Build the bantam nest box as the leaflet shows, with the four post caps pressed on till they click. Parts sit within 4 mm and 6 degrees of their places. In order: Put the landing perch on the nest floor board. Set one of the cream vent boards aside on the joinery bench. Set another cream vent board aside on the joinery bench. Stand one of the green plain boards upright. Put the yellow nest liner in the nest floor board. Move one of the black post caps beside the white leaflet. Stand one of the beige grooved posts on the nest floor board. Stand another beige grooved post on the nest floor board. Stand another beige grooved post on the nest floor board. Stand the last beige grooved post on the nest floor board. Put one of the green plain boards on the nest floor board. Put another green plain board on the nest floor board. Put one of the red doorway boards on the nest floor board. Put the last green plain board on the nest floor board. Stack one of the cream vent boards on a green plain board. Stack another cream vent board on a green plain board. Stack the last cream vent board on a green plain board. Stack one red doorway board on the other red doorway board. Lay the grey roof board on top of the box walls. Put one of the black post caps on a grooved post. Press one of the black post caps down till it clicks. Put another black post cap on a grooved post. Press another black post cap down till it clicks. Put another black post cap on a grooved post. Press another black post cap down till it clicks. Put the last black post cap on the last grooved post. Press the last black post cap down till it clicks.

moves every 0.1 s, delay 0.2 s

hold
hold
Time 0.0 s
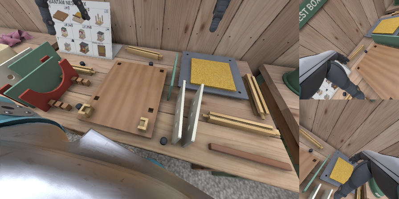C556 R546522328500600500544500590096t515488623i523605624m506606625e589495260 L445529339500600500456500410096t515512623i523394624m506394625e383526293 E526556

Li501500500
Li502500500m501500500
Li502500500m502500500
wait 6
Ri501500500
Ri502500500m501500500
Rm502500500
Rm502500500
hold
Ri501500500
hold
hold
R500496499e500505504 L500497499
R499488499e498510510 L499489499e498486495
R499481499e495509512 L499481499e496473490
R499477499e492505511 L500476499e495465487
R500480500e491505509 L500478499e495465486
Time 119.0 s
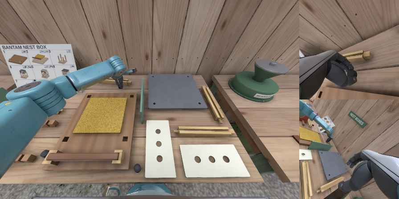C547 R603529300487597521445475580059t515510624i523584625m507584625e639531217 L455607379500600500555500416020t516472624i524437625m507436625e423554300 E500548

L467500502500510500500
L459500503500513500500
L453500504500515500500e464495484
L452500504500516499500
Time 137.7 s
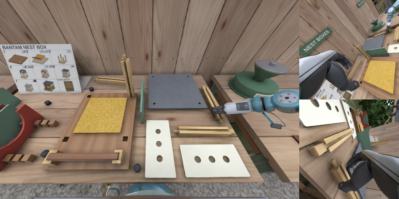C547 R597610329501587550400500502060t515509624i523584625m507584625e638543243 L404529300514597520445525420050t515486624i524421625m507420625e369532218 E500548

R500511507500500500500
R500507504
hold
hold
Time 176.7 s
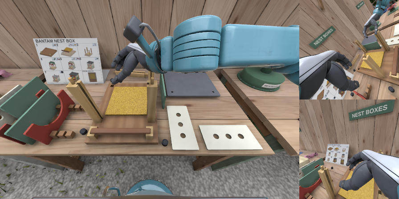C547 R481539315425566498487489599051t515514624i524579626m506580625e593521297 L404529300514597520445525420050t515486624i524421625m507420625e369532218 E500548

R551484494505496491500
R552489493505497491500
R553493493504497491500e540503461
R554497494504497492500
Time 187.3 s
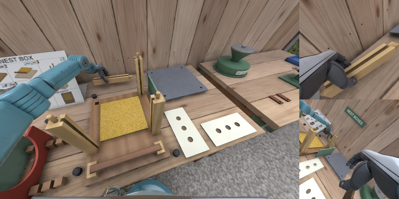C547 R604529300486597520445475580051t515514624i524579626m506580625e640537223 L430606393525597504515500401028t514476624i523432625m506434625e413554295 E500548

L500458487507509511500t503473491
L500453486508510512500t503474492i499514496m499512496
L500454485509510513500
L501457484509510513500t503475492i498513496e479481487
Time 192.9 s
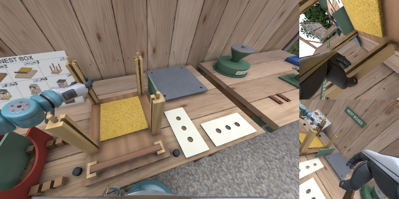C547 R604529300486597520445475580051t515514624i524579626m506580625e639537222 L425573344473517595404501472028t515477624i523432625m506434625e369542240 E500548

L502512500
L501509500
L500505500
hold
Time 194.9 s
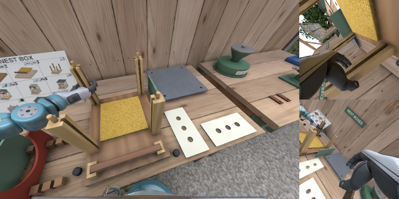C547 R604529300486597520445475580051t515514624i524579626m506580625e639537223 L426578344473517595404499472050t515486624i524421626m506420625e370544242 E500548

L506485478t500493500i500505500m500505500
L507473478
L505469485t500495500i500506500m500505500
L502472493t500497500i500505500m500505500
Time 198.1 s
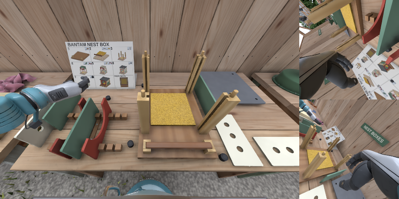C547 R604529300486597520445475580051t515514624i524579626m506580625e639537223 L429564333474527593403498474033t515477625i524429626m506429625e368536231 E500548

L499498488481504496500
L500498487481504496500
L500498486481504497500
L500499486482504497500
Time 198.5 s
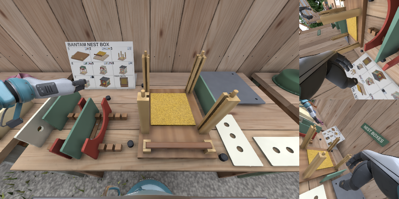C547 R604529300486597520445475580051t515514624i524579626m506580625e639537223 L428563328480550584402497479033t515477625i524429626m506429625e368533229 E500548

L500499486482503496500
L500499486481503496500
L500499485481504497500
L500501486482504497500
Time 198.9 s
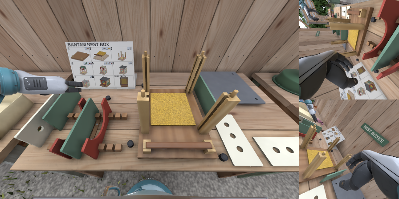C547 R604529300486597520445475580051t515514624i524579626m506580625e639537223 L428563322487571569401497485033t515477625i524429626m506429625e368533230 E500548

L500504486482503496500
L500507487481503496500
L499510488482503497500
L499513489482504497500
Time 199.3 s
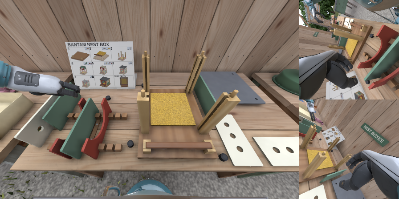C547 R604529300486597520445475580051t515514624i524579626m506580625e639537223 L429564315495587549400499491033t515477625i524429626m506429625e368535234 E500548

L499517490482503497500
L500521491482503497500
L500525492483503497500
L500527493484503498500
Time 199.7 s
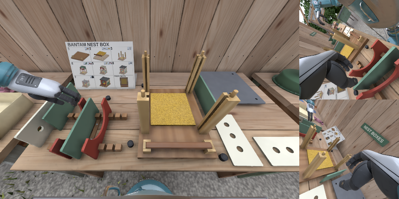C547 R604529300486597520445475580051t515514624i524579626m506580625e639537223 L428570309501597525400502496033t515477625i524429626m506429625e369538240 E500548

L500526495488502499500
L500523497493501499500
L500513499
hold
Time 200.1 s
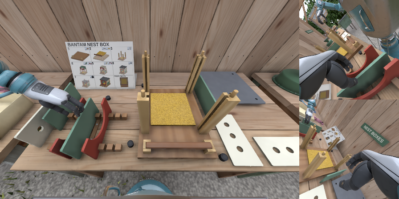C547 R604529300486597520445475580051t515514624i524579626m506580625e639537222 L429581305505600502400505500033t515477625i524429626m506429625e370542245 E500548

hold
L500500500
hold
L500503500
L501509500
L501515500
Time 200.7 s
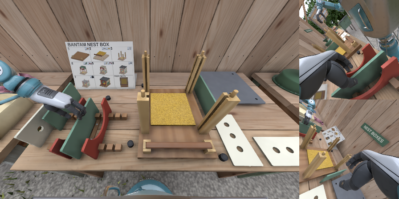C547 R604529300486597520445475580051t515514624i524579626m506580625e639537223 L429584305506600500400506500033t515477625i524429626m506429625e370543245 E500548

L501518500500501500500
L501517500
L501515500
L501510500
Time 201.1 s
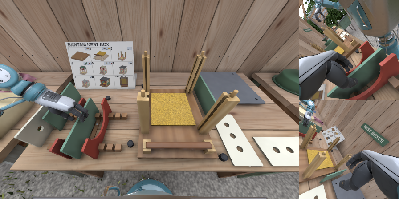C547 R604529300486597520445475580051t515514624i524579626m506580625e639537223 L429589305505600500400505500033t515477625i524429626m506429625e370544245 E500548

hold
L500501500
Lt500496500i500504500m500503500
Lt500490500i500509500m500509500
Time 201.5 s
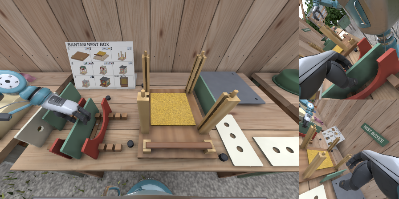C547 R604529300486597520445475580051t515514624i524579626m506580625e639537223 L430594305505600500400505500033t515477625i524429626m506429625e370545246 E500548

Lt500487500i500513500m500512500
Lt500495500i500504500m500504500
Lt501492498i500505499m500504499
Lt500498500i500504500m500503500
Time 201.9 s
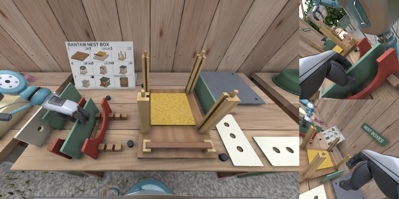C547 R604529300486597520445475580051t515514624i524579626m506580625e639537223 L429594305505600500400505500017t515469625i524437626m506437626e370545245 E500548

Lt500497499i500503499m500502499
Lt501489496i499506497m500505497
Lt502480492i498509496m499509496
Lt502479491i498510496m499509496
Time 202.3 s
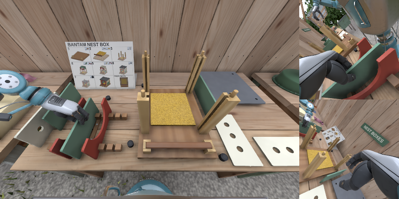C547 R604529300486597520445475580051t515514624i524579626m506580625e639537223 L429594305505600500400505500007t516464624i524442625m506441625e370545245 E500548

Li498511496
Lm500509496
L500498500
L500494500
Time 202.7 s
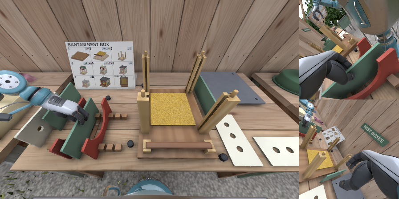C547 R604529300486597520445475580051t515514624i524579626m506580625e639537223 L429594305505600500400505500003t516461623i524443625m506443624e370545245 E500548

L500489500
L500484500
L500481500
L500482500
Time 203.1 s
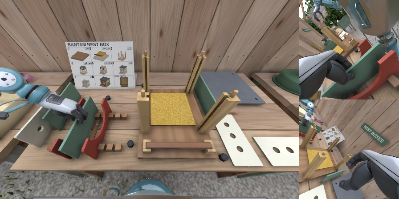C547 R604529300486597520445475580051t515514624i524579626m506580625e639537223 L429591305506600500400506500003t516461623i524443625m507443624e370545245 E500548

L500485500
L500491500
L500496500
hold
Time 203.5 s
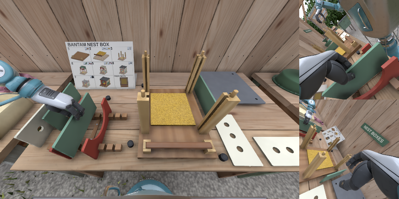C547 R604529300486597520445475580051t515514624i524579626m506580625e639537223 L429584305505600500400505500003t516461623i524443625m507443624e370544246 E500548

hold
L503489501
L506476503
L509462505
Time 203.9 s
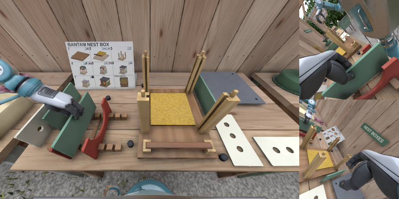C547 R604529300486597520445475580051t515514624i524579626m506580625e640537223 L429584305505600500400505500003t516461623i524443625m507443624e370544246 E500548

L512454506
L513448506
L514446506
L514446506
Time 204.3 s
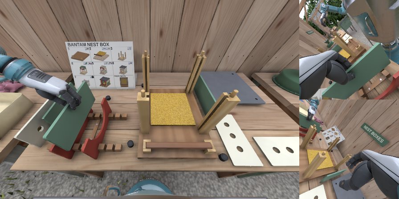C547 R604529300486597520445475580051t515514624i524579626m506580625e640537223 L434567307505600500400505500003t516461623i524443625m507443624e372544252 E500548

L514446507
L514447507
L516448508500500499500
L519449509e523473530
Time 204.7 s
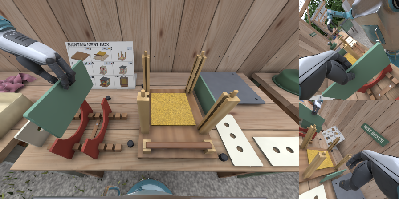C547 R604529300486597520445475580051t515514624i524579626m506580625e640537223 L439544310505600500400505500003t516461623i524443625m507443624e378540266 E500548

L524452511
L531457514
L537465517
L543476520t502481492m499510495
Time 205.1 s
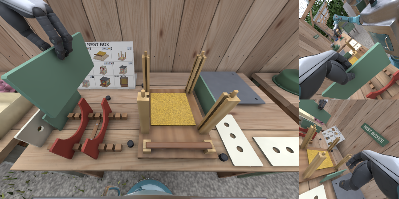C547 R604529300486597520445475580051t515514624i524579626m506580625e640537223 L448524314506600500400506501003t516461623i524443625m507443624e388530279 E500548

L547487522501499499500
L550495524
L550499524
L550500524500500499500e538490516
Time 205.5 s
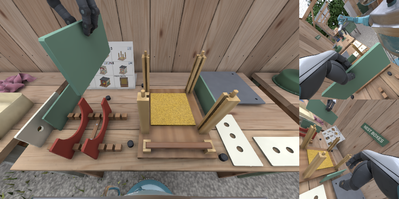C547 R604529300486597520445475580051t515514624i524579626m506580625e639537223 L466515322506600500400506500003t516461623i524443625m507443624e404520291 E500548

L550500523e540489511
L548503522501500499500e538492509
Re499497497 L543507520e535496508
L529514514e520504507
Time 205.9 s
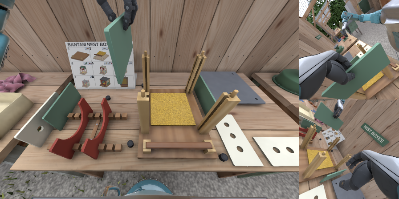C547 R604529300486597520445475580051t515514624i524579626m506580625e639537223 L487515332507600500400507500003t516461623i524443625m507443624e421515297 E500548

L514519508e506510504
L504513504
hold
L500499499501499499500
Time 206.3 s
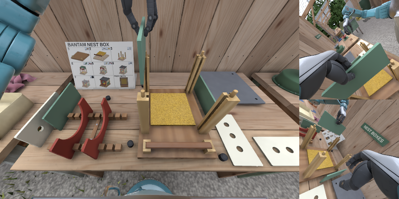C547 R604529300486597520445475580051t515514624i524579626m506580625e639537222 L498521337507600500400507500003t516461623i524443625m507443624e431516300 E500548

hold
hold
hold
L500506499500501500500
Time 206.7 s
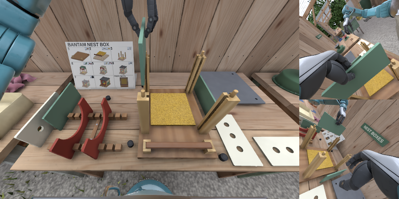C547 R604529300486597521445475580051t515514624i524579626m506580625e639537222 L498521338508600501400508499003t516461623i524443625m507443624e430517300 E500548

L501513499
L500516500
L500514500
L500508499
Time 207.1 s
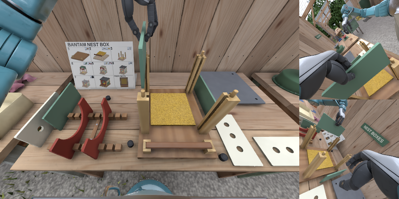C547 R604529300486597520445475580051t515514624i524579626m506580625e639537222 L498525337508600501400508500003t516461623i524443625m507443624e429519301 E500548

hold
L500500500
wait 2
L500501500499500500500
L500503500
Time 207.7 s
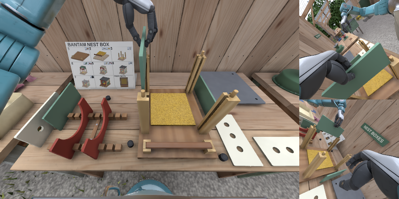C547 R604529300486597520445475580051t515514624i524579626m506580625e639537222 L498528337508600501400508500003t516461623i524443625m507443624e427522301 E500548

L500504500
L500504500
hold
hold
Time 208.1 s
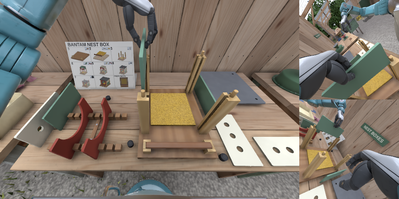C547 R604529300486597520445475580051t515514624i524579626m506580625e639537222 L498529337508600500400508500003t516461623i524443625m507443624e427523301 E500548

hold
L500508499
L500518499
L500529500
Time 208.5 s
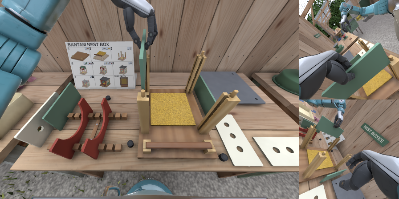C547 R604529300486597520445475580051t515514624i524579626m506580625e639537222 L498530337508600500400508500003t516461623i524443625m507443624e427523301 E500548

L500534500
L500538500e488523498
L500539500e488522497
L500540500
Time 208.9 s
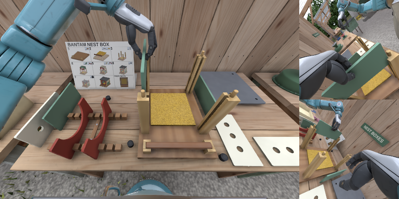C547 R604529300486597520445475580051t515514624i524579626m506580625e639537222 L498540337508600500400508500003t516461623i524443625m507443624e424531301 E500548

L500539500
L500539500t503481492i498510496m499511494
L500539499
L500539499
